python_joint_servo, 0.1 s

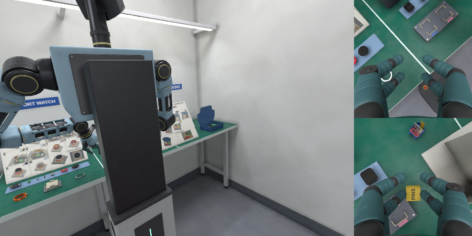R joints 9 12 -21 90 -10 -81 143, 506 -253 86, 36 -31 -88, -53 -84 8, 24, tips 19 -20 131, 19 20 131, -19 21 131, -19 -20 131. L joints 31 43 -77 125 16 -66 130, 373 47 150, 44 -30 -85, -65 -76 -7, 32, tips 19 24 131, 19 -24 131, -19 -24 131, -19 24 131. Torso joints 862. Base. Camera -619 169 506, 80 -56 -23, -59 -80 -8
right.servo_j([0.151, 0.214, -0.363, 1.574, -0.183, -1.406, 2.493])
right.gripper.move(0.024)
right.move_thumb(0.019, -0.020, 0.131)
right.move_index(0.019, 0.020, 0.131)
right.move_middle(-0.019, 0.021, 0.131)
right.move_ring(-0.019, -0.020, 0.131)
left.servo_j([0.539, 0.754, -1.345, 2.176, 0.276, -1.153, 2.277])
left.gripper.move(0.032)
left.move_thumb(0.019, 0.024, 0.131)
left.move_index(0.019, -0.024, 0.131)
left.move_middle(-0.019, -0.024, 0.131)
left.move_ring(-0.019, 0.024, 0.131)
torso.move(0.862)
base.move(0.000, 0.000, 0.000)

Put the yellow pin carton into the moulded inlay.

right.servo_j([-0.071, 0.300, -0.458, 1.817, -0.303, -1.407, 2.520])
right.move_middle(-0.019, 0.017, 0.131)
right.move_ring(-0.019, -0.018, 0.131)
left.servo_j([0.478, 0.781, -1.355, 2.239, 0.184, -1.206, 2.374])
left.move_thumb(0.019, 0.023, 0.131)
left.move_index(0.019, -0.023, 0.131)
left.move_middle(-0.019, -0.023, 0.131)
left.move_ring(-0.019, 0.025, 0.131)
